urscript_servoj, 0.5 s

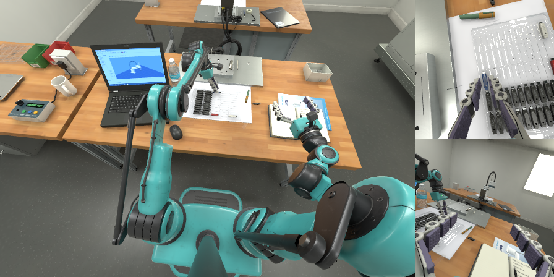R joints 35 2 150 85 48 90, 507 -275 1007, 97 24 -7, 24 -97 6, 116. L joints -3 60 107 23 88 94, 753 35 800, 0 -39 -92, -100 -2 0, 19. Torso joints 11. Camera 39 6 1499, 47 5 -88, 11 -99 0
servoj([0.6036, 0.0356, 2.6197, 1.4758, 0.8448, 1.5726]) # right
rq_move(0) # right
servoj([-0.0609, 1.0530, 1.8641, 0.3987, 1.5395, 1.6467]) # left
rq_move(213) # left
set_torso([0.011])

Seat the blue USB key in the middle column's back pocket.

servoj([0.6043, 0.0345, 2.6193, 1.4763, 0.8454, 1.5722]) # right
servoj([-0.0596, 0.9819, 1.8291, 0.4048, 1.5214, 1.6661]) # left
rq_move(176) # left
